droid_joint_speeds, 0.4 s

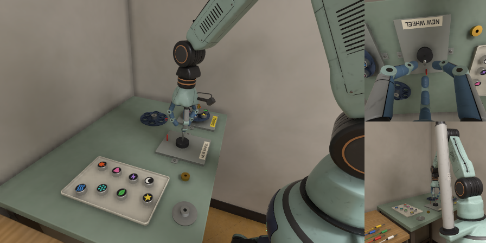R joints 12 18 113 3 40 -80, 417 -89 105, 1 0 -100, 40 92 0, 35, tips 0 -26 147, 22 12 146, -22 12 146. Torso joints 269. Base. Camera 171 424 456, 38 -77 -51, -88 -47 7

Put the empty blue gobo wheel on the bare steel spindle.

[0.08, 0.35, -0.51, 0.00, 0.17, 1.74, 0.75, 0.000, 0.000, 0.000, 0.000, 0.000, 0.000, 0.000, 0.000, 0.000, 0.000, 0.000, 0.000, 0.000]
